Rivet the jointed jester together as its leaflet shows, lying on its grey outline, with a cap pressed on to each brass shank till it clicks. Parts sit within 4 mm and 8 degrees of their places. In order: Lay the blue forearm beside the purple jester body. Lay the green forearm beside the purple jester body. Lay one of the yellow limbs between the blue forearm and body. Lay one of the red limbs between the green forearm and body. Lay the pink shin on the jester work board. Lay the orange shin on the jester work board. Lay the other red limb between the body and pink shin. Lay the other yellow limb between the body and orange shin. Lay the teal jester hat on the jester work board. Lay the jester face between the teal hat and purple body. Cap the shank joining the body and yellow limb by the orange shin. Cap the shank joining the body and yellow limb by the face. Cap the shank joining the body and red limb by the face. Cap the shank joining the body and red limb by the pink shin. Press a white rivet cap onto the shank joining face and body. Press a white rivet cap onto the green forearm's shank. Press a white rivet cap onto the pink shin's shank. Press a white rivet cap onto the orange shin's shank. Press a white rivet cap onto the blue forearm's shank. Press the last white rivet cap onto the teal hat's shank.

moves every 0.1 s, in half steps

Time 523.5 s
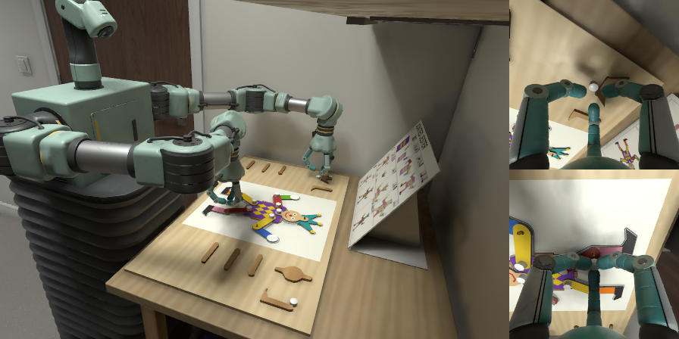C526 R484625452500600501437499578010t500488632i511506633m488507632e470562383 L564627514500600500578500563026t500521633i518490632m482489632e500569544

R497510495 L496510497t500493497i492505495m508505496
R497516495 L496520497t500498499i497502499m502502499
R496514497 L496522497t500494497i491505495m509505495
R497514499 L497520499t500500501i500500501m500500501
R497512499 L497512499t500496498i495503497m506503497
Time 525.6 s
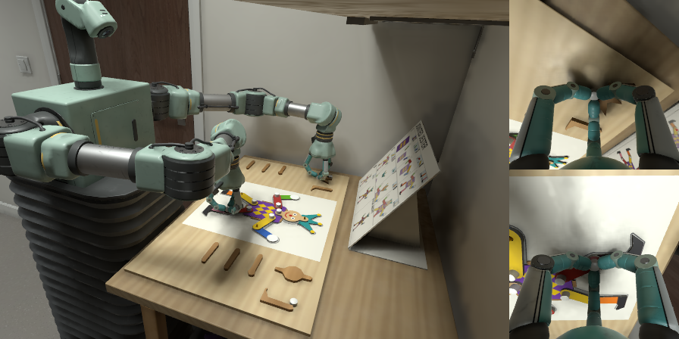C526 R485631451499600500437500578013t500486631i513507632m487507632e470565383 L564632514500600500578500563011t500513633i511494633m488493633e500571544

Rt500495500i503502500m496502500 Lt500500499i498501498m501501499
Rt500494501i504503500m495503500 Lt500498498i496502497m504502497
R497494499 Lt500497497i496502496m505502496
R498478496m498501500 Lt500497498i496502497
R503462488t500499501i502501501m499501501
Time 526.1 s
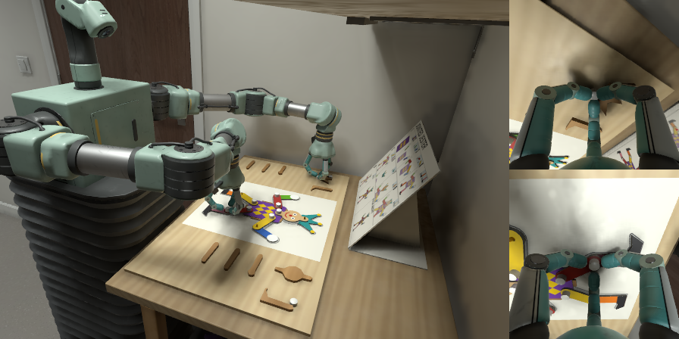C526 R484630451499600500437500578025t500480632i517510632m482510632e470565383 L564632514500600500578500563010t500513632i511494632m488493633e500571544

R516454464499502498500m500500501 L492496502t500497498m505503497
R527458436500506500500 L487496502
R542468407500512500500 L484496503
R551476387500516500500 L484496503
R556482376500516500500 L486496504
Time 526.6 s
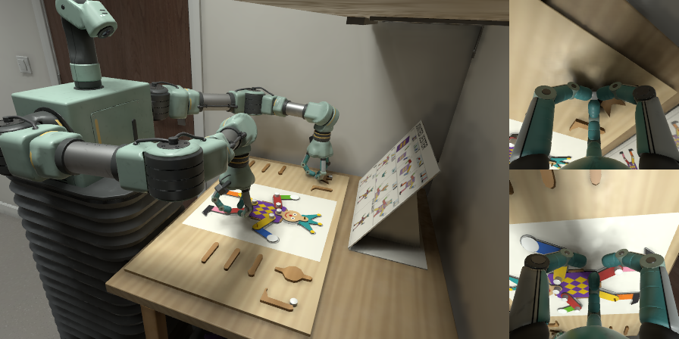C526 R493623434500600500443500582026t500479633i518511633m482510633e467559371 L562632514500600500578500563010t500513632i511494632m488493633e499571546

R558488371500516500500
R560492370500514500500
R560496370500514500500
R561496372499514498500
R559498372499514498500
